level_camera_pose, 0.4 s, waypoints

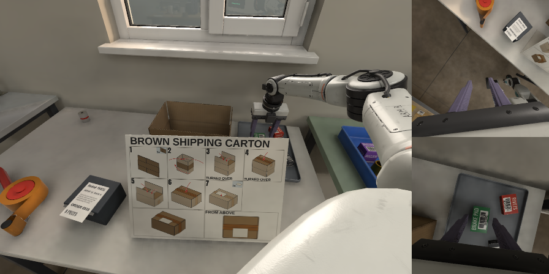R 244 534 646, 1 98 17, 100 0 -6, 72. L -416 242 -4, 0 100 0, 78 0 63, 49. Base. Head -38 40. Camera 578, 0 65 76, 100 0 0
R561634412501598517600500494072 L396560249500600500578500563049 B500500500 E500500

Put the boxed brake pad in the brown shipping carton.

R561636412501599517600500493072 L396560249500600501578500563049
